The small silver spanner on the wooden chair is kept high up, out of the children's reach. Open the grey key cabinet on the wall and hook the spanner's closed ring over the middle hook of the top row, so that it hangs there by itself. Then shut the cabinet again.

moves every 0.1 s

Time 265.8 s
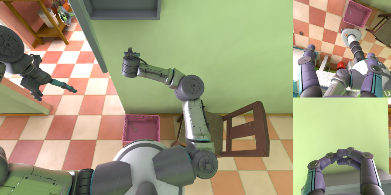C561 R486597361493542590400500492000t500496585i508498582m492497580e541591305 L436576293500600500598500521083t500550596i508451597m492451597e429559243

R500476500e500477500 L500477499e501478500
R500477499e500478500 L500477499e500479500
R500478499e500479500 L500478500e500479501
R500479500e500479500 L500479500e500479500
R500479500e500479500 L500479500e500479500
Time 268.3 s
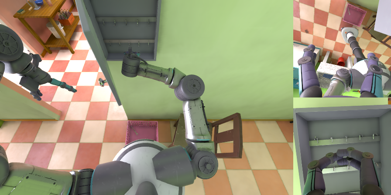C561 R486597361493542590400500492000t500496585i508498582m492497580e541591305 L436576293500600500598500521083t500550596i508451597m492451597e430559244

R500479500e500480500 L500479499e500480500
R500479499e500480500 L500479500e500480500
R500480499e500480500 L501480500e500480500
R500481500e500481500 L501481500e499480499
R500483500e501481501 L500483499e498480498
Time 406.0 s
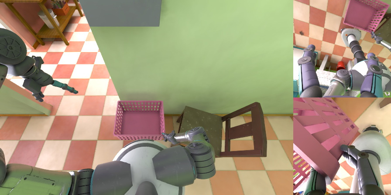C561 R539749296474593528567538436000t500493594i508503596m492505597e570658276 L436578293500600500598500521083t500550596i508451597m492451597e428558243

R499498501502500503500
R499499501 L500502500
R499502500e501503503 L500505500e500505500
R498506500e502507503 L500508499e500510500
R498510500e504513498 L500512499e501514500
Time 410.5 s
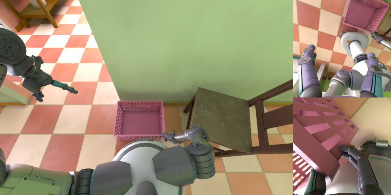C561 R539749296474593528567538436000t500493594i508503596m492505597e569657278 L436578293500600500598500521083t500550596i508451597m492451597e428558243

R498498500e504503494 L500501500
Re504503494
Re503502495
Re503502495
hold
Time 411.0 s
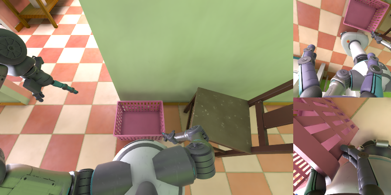C561 R539749296474593528567538436000t500493594i508503596m492505597e569658278 L436578293500600500598500521083t500550596i508451597m492451597e428558243

hold
R498501500
R498504500
R498507500
R498508500
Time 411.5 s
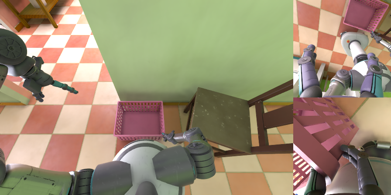C561 R539753296474592528567538436000t500493594i508503596m492505597e567660276 L436578293500600500598500521083t500550596i508451597m492451597e428558243

R498509500
R497510501502500503500
R495509505504499503500
R499509500502500502500
R504508496500501500500
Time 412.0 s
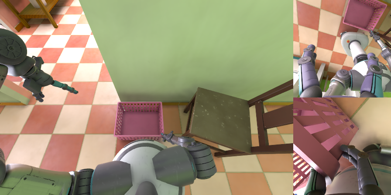C561 R538759296474593528567538436000t500494594i508503596m492505597e556667267 L436578293500600500598500521083t500550596i508451597m492451597e428558243

R503505496500501499500
R499502499500500499500e489499505
R499500501500500498500e494498506
R500500502500500496500e496498505
R501500502500501496500e499499504
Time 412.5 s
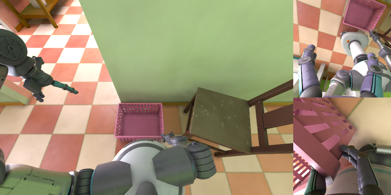C561 R538761295480595525569532435000t500494594i508502596m492504597e548667268 L436578293500600500598500521083t500550596i508451597m492451597e428559243

R501500502500501497500e498499503
R500499503500500498500e496500502
R499499503501500499500e495500501
Re495501500
hold
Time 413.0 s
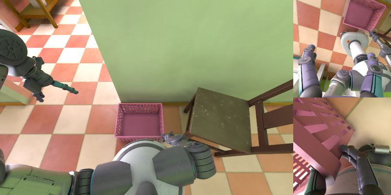C561 R539761296482595524570529434000t500494594i508502596m492504597e548667269 L436578293500600500598500521083t500550596i508451597m492451597e428559243

hold
hold
R500500502499500498500t500523482i500480486m500478485e495500500
Rt500509495i500492496m500492496e495500500
Rt500499500i500501500m500501500
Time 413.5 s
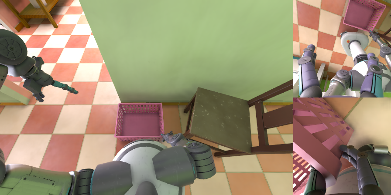C561 R539761296484596523570527434000t500493594i508502596m492503597e547667269 L436578293500600500598500521083t500550596i508451597m492451597e428559243

hold
Ri500502500m500502500
Rt500499500
Rt500498500i500503500m500503500
Rt500492501i500510501m500510500
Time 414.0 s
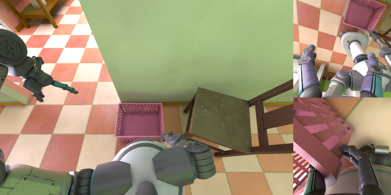C561 R539761296484596523570528434004t500490594i508504596m492506597e547667269 L436578293500600500598500521083t500550596i508451597m492451597e428559243

Rt500485501i500516501m500514500
Rt500483501i500517501m500515500
Rt500485501i500515500m500514500
Rt500487501i500513500m500513500
Rt500488500i500513500m500513500
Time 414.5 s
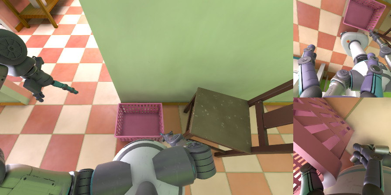C561 R539761296484596523570528434045t500469596i508525597m492526597e546667269 L436578293500600500598500521083t500550596i508451597m492451597e428559243

Rt500488500i500513500m500513500
Rt500488500i500513500m500512500
Rt500488500i500512500m500512500
Rt500489500i500512500m500512500
Ri500511500m500511500
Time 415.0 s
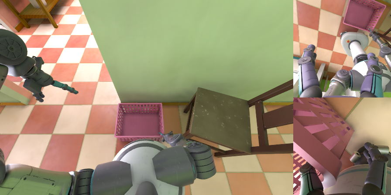C561 R539761296484596523570528434081t500452596i508544597m492544597e546667269 L436578293500600500598500521083t500550596i508451597m492451597e428559243

hold
hold
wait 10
R501500497
R502500489498501499500e520498502
R499492497499500500500e540495505
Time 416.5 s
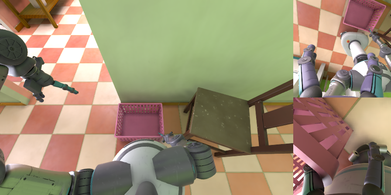C561 R539762294485596522570526433083t500450596i508549597m492549597e550667269 L436578293500600500598500521083t500550596i508451597m492451597e428559243

R497482508502499501500
R499478509
R499475504
R498473501
R497470501
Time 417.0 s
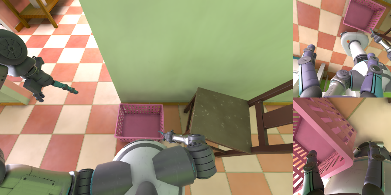C561 R539750296485596524570528434083t500450596i508549597m492549597e570662269 L436578293500600500598500521083t500550596i508451597m492451597e428559243

R496470501
R495470501
R495471502
R496474502
R496478502
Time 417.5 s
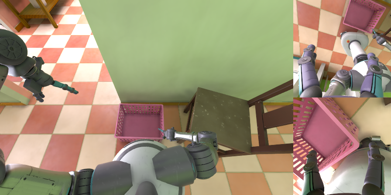C561 R537734297484596524570528434083t500450596i508549597m492549597e580655271 L436578293500600500598500521083t500550596i508451597m492451597e428559243

R497483502
R498487501
R498493500
hold
hold
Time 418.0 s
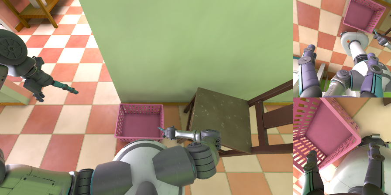C561 R535729298484596524570528434083t500450596i508549597m492549597e582652272 L436578293500600500598500521083t500550596i508451597m492451597e428559243

hold
hold
hold
R500499500
hold
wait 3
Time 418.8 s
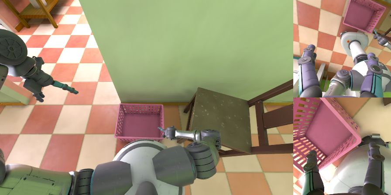C561 R535729298484596524570528434083t500450596i508549597m492549597e582652272 L436578293500600500598500521083t500550596i508451597m492451597e428559243

hold
hold
hold
hold
hold
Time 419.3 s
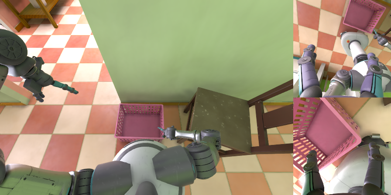C561 R535729298484596524570528434083t500450596i508549597m492549597e582652272 L436578293500600500598500521083t500550596i508451597m492451597e428559243

done
